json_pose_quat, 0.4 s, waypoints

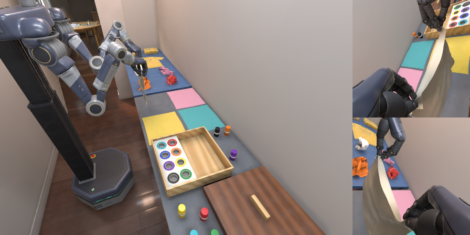R 460 -107 335, 16 14 -98, 73 65 22, 0, tips 14 46 123, 22 52 126, 1 51 126, -12 47 122, -27 49 110. L 470 115 332, 0 0 -100, -71 71 0, 0, tips 16 -46 123, 20 -61 125, 4 -55 125, -12 -52 122, -27 -54 109. Base. Camera 326 -1064 750, 28 73 -63, 93 -36 -1
{"right": {"position": [0.460, -0.107, 0.335], "rotation": [0.045, 0.404, 0.908, 0.099], "gripper": 0.000, "thumb": [0.014, 0.046, 0.123], "index": [0.022, 0.052, 0.126], "middle": [0.001, 0.051, 0.126], "ring": [-0.012, 0.047, 0.122], "little": [-0.027, 0.049, 0.110]}, "left": {"position": [0.470, 0.115, 0.332], "rotation": [0.003, 0.382, -0.924, 0.001], "gripper": 0.000, "thumb": [0.016, -0.046, 0.123], "index": [0.020, -0.061, 0.125], "middle": [0.004, -0.055, 0.125], "ring": [-0.012, -0.052, 0.122], "little": [-0.027, -0.054, 0.109]}, "base": [0.000, 0.000, 0.000]}

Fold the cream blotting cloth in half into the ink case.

{"right": {"position": [0.460, -0.108, 0.335], "rotation": [0.045, 0.404, 0.908, 0.100], "thumb": [0.020, 0.079, 0.103], "index": [0.019, 0.029, 0.115], "middle": [0.005, 0.038, 0.119], "ring": [-0.012, 0.048, 0.122]}, "left": {"position": [0.470, 0.114, 0.332], "thumb": [0.020, -0.079, 0.103], "index": [0.020, -0.042, 0.118], "middle": [0.005, -0.044, 0.120]}, "base": [0.014, -0.077, 0.001]}
